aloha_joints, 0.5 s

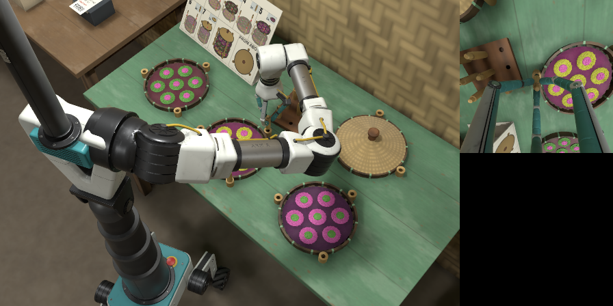R joints 54 53 -65 89 -111 85 92, 519 -280 91, 0 0 -100, -50 87 0, 13, tips 0 -11 199, 11 7 199, -11 7 199. Torso joints 456. Base. Camera -456 -614 1494, 48 24 -84, 38 -92 -5
[0.944, 0.931, -1.128, 1.551, -1.934, 1.477, 1.601, 0.07, 0.000, -0.011, 0.199, 0.011, 0.007, 0.199, -0.011, 0.007, 0.199, 0.456, 0.000, 0.000, 0.000]

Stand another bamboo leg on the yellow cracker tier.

[0.930, 0.925, -1.133, 1.537, -1.944, 1.457, 1.595, 0.00, 0.000, 0.001, 0.195, -0.005, -0.003, 0.192, 0.004, -0.004, 0.193, 0.456, 0.000, 0.000, 0.000]
